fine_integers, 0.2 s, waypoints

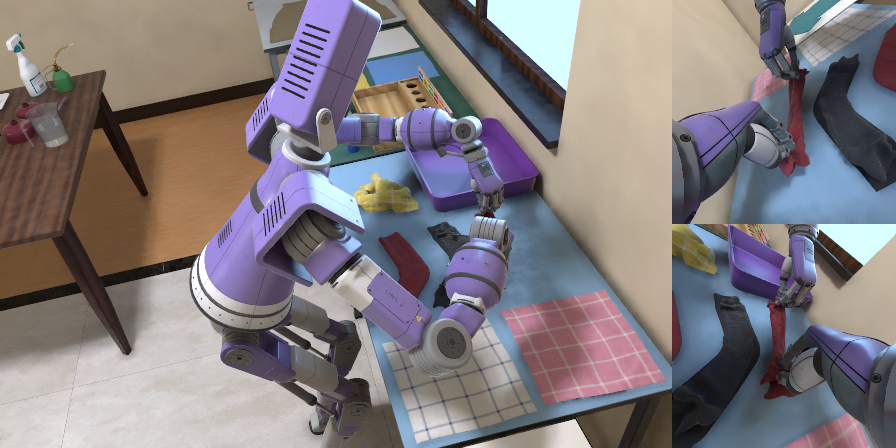R 483 -56 837, 0 0 -100, 60 80 0, 0, tips 17 45 121, 22 58 126, 4 53 124, -12 51 122. L 538 141 838, 4 0 -100, -23 97 -1, 0, tips 17 -51 119, 26 -52 124, 5 -53 124, -12 -50 122. Base. Camera 80 -982 1876, 3 75 -66, 98 -16 -13
48339,-5624,83720,9865,29809,-11,0,1731,4544,12148,2174,5837,12593,388,5347,12404,-1222,5135,12207,53794,14139,83750,-3588,30800,-132,0,1708,-5070,11936,2625,-5163,12439,473,-5345,12360,-1224,-5047,12187,0,0,0

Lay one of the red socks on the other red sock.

46595,-5643,86434,9852,29849,-28,0,1882,6687,11044,1984,3871,11769,482,4706,12122,-1222,5038,12207,52135,14134,86457,-3583,30839,-151,0,1838,-6555,11119,1958,-3807,11778,471,-4650,12061,-1224,-4948,12187,3,0,0
